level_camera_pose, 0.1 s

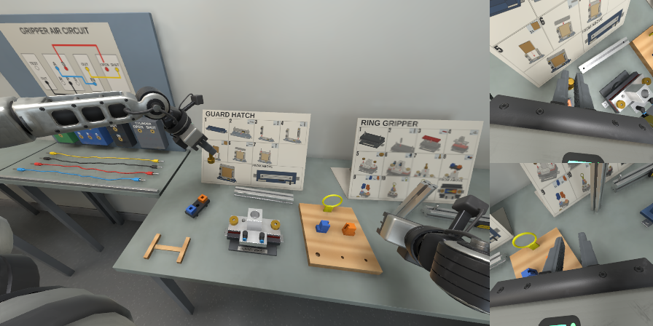R 362 350 220, 41 58 70, 86 0 -50, 24. L -110 289 444, 47 82 33, 57 0 -82, 11. Base. Head 22 38. Camera 495, 0 61 79, 100 0 0
R591587305541558570586500450024 L473572361547582533557500418011 B500500500 E500500

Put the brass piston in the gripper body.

R591588305 L484570350552581529548500412000
